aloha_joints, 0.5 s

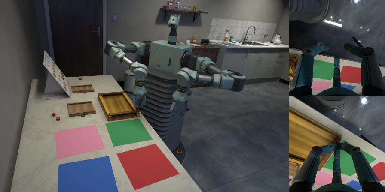R joints 98 7 -108 102 119 -85 57, 428 33 82, 0 0 -100, 50 87 0, 2, tips 0 -9 147, 7 4 148, -8 5 147. L joints 87 64 -87 128 124 -110 24, 380 297 117, 0 0 -100, -26 97 0, 42, tips 0 29 147, 25 -15 147, -25 -14 147. Torso joints 340. Base. Camera 1347 702 693, -75 -51 -43, -59 80 9
[1.511, 1.121, -1.525, 2.235, 2.163, -1.918, 0.422, 0.29, 0.000, 0.029, 0.147, 0.025, -0.015, 0.147, -0.025, -0.014, 0.147, 1.706, 0.130, -1.883, 1.772, 2.075, -1.485, 0.993, 0.01, 0.000, -0.009, 0.147, 0.007, 0.004, 0.148, -0.008, 0.005, 0.147, 0.340, 0.000, 0.000, 0.000]

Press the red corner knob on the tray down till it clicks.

[1.510, 1.120, -1.525, 2.233, 2.163, -1.918, 0.421, 0.29, 0.000, 0.029, 0.147, 0.024, -0.015, 0.147, -0.025, -0.014, 0.147, 1.684, 0.127, -1.891, 1.761, 2.052, -1.477, 0.988, 0.00, 0.000, -0.002, 0.144, -0.001, 0.000, 0.144, -0.001, 0.000, 0.144, 0.340, 0.000, 0.000, 0.000]
